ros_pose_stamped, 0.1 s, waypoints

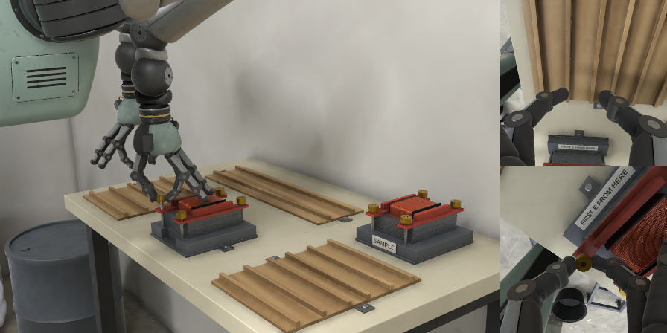R 291 26 87, 1 0 -100, 71 -71 0, 13, tips 0 -16 144, 23 92 138, 0 14 146, -23 94 137. L 353 254 100, 0 0 -100, 100 1 0, 33, tips 0 26 145, 23 -102 129, 0 -25 147, -23 -102 129. Base. Camera -221 -1081 470, 53 81 -27, 83 -55 -3
right_pose: {position: {x: 0.2912, y: 0.0259, z: 0.0866}, orientation: {x: 0.924, y: 0.384, z: 0.003, w: 0.001}}
right_gripper: {position: 0.0126}
right_thumb: {thumb_x: 0.0000, thumb_y: -0.0161, thumb_z: 0.1440}
right_index: {index_x: 0.0230, index_y: 0.0920, index_z: 0.1378}
right_middle: {middle_x: 0.0000, middle_y: 0.0142, middle_z: 0.1458}
right_ring: {ring_x: -0.0230, ring_y: 0.0935, ring_z: 0.1368}
left_pose: {position: {x: 0.3529, y: 0.2541, z: 0.1002}, orientation: {x: 0.704, y: 0.710, z: -0.001, w: 0.002}}
left_gripper: {position: 0.0332}
left_thumb: {thumb_x: 0.0000, thumb_y: 0.0262, thumb_z: 0.1448}
left_index: {index_x: 0.0230, index_y: -0.1023, index_z: 0.1289}
left_middle: {middle_x: 0.0000, middle_y: -0.0247, middle_z: 0.1466}
left_ring: {ring_x: -0.0230, ring_y: -0.1025, ring_z: 0.1289}
base: {forward: 0.0000, left: 0.0000, turn_left: 0.000}

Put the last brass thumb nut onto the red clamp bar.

right_pose: {position: {x: 0.2905, y: 0.0251, z: 0.0858}, orientation: {x: 0.926, y: 0.379, z: 0.004, w: -0.002}}
right_gripper: {position: 0.0000}
right_thumb: {thumb_x: 0.0000, thumb_y: -0.0028, thumb_z: 0.1385}
right_index: {index_x: 0.0230, index_y: 0.0968, index_z: 0.1337}
right_middle: {middle_x: 0.0000, middle_y: -0.0066, middle_z: 0.1367}
right_ring: {ring_x: -0.0230, ring_y: 0.0933, ring_z: 0.1372}
left_pose: {position: {x: 0.3530, y: 0.2537, z: 0.1001}, orientation: {x: 0.704, y: 0.710, z: -0.001, w: 0.001}}
left_gripper: {position: 0.0329}
left_thumb: {thumb_x: 0.0000, thumb_y: 0.0261, thumb_z: 0.1450}
left_index: {index_x: 0.0230, index_y: -0.1022, index_z: 0.1289}
left_middle: {middle_x: 0.0000, middle_y: -0.0245, middle_z: 0.1469}
left_ring: {ring_x: -0.0230, ring_y: -0.1023, ring_z: 0.1284}
base: {forward: 0.0005, left: 0.0003, turn_left: 0.000}
